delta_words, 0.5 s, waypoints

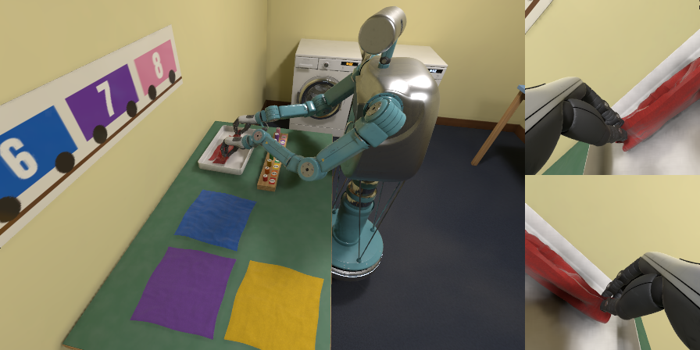R -124 763 1217, -43 90 10, -87 -44 21, 0, tips 15 43 124, 21 56 126, 4 60 124. L -170 763 1025, -43 90 11, 87 44 -21, 0, tips 16 -37 126, 21 -50 125, 3 -48 126. Base. Camera 818, 0 66 75, 100 -1 0

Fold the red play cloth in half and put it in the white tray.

R right 23 down 12 near 5 tipnear 1 tipright 4t501513495i499490496m500498499 L right 23 down 11 near 6 tipnear 1 tipright 4 open 1t501480493i499509496m502505497 B500501500
